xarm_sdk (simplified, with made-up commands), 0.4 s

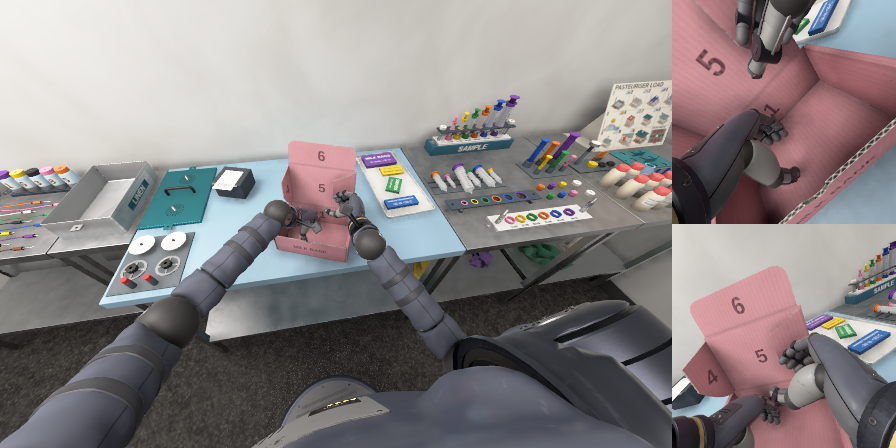R 595 -179 1005, 74 48 -47, 62 -76 19, 37, tips 15 21 125, 21 73 125, 3 73 125, -13 73 122, -28 75 110. L 609 -99 878, 1 -1 -100, -71 70 -1, 51, tips 15 -14 125, 21 -81 125, 4 -81 125, -12 -81 121, -28 -83 109. Base. Head -19 50. Camera 121 -24 1494, 61 -21 -76, -33 -94 0
right.set_servo_cartesian([594.9, -178.9, 1004.5, 157.4, -59.5, 59.0])
right.set_gripper_position(330)
right.move_thumb(15.5, 20.9, 124.9)
right.move_index(20.9, 72.8, 125.4)
right.move_middle(3.5, 73.5, 125.0)
right.move_ring(-12.9, 73.2, 121.8)
right.move_little(-27.8, 75.1, 109.6)
left.set_servo_cartesian([609.1, -98.7, 878.1, -179.3, 0.1, -134.4])
left.set_gripper_position(454)
left.move_thumb(15.2, -14.3, 124.9)
left.move_index(20.8, -80.5, 125.3)
left.move_middle(3.7, -80.7, 125.1)
left.move_ring(-12.3, -80.7, 121.2)
left.move_little(-27.7, -82.8, 109.2)
base.move(0.0, 0.0, 0.0)
head.move(-19.2, 49.6)

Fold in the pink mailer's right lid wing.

right.set_servo_cartesian([544.3, -180.6, 1006.0, 150.5, -52.7, 75.0])
right.set_gripper_position(336)
right.move_thumb(15.6, 21.0, 124.9)
right.move_middle(3.6, 73.7, 125.6)
right.move_ring(-12.8, 72.3, 121.8)
right.move_little(-27.9, 75.2, 109.6)
left.set_servo_cartesian([608.4, -97.6, 866.6, -178.9, 0.1, -134.2])
left.set_gripper_position(441)
left.move_thumb(17.0, -15.3, 124.8)
left.move_index(20.8, -80.7, 125.3)
left.move_middle(3.7, -79.9, 124.8)
left.move_ring(-12.4, -81.5, 121.2)
base.move(0.2, 0.0, 0.0)
head.move(-19.1, 49.6)
